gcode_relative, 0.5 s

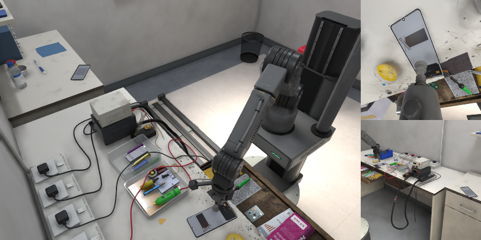R 585 175 44, 21 7 -98, -34 -93 -14, 40. Base. Camera 936 483 863, -42 -61 -67, -82 57 -1

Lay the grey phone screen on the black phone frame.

G91 G1 X12.2 Y3.2 Z-33.5 A-3.8 B10.6 C-0.4 S0.0
